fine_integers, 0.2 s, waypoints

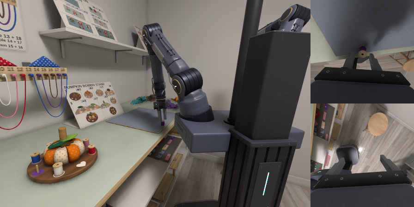R 408 -368 371, 0 0 -100, 0 -100 0, 110. L 321 259 59, -13 -12 -98, 69 -73 0, 44. Base. Camera -573 421 378, 97 -12 -23, -11 -99 3
40805,-36795,37144,-31413,-1,36,11000,32147,25936,5900,28513,11341,-2573,4391,0,0,0

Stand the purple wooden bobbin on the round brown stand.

40797,-36793,37151,-31415,0,19,11000,32141,25926,3643,28507,11348,-2541,4391,0,6,-4
